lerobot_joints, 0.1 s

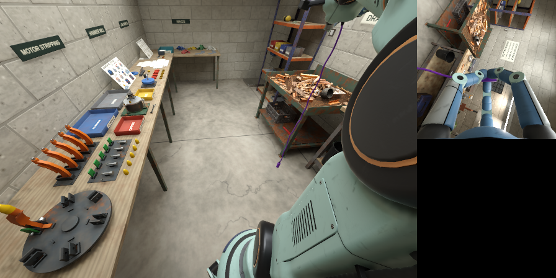R joints 52 -9 86 -27 35 53, 306 -459 1546, 33 -88 -34, -21 -42 88, 8, tips 0 -5 145, 7 4 143, -19 12 146. Torso joints 311. Base. Camera 42 167 1568, 62 -38 -69, -52 -85 0
{"j1.pos": 51.6, "j2.pos": -9.4, "j3.pos": 86.2, "j4.pos": -27.0, "j5.pos": 35.1, "j6.pos": 53.2, "grip.pos": 5, "thumb_x.pos": 0.0, "thumb_y.pos": -4.8, "thumb_z.pos": 145.3, "index_x.pos": 6.9, "index_y.pos": 4.4, "index_z.pos": 142.6, "middle_x.pos": -18.9, "middle_y.pos": 12.0, "middle_z.pos": 145.9, "t1.pos": 310.9, "forward.pos": 0.0, "left.pos": 0.0, "turn_left.pos": 0.0}

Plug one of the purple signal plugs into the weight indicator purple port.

{"j1.pos": 51.5, "j2.pos": -9.1, "j3.pos": 85.4, "j4.pos": -26.7, "j5.pos": 35.5, "j6.pos": 53.0, "grip.pos": 0, "thumb_x.pos": 0.0, "thumb_y.pos": 5.3, "thumb_z.pos": 139.9, "index_x.pos": -0.4, "index_y.pos": -0.1, "index_z.pos": 138.1, "middle_x.pos": -4.7, "middle_y.pos": 1.3, "middle_z.pos": 138.0, "t1.pos": 309.7, "forward.pos": -0.5, "left.pos": 0.0, "turn_left.pos": 0.0}
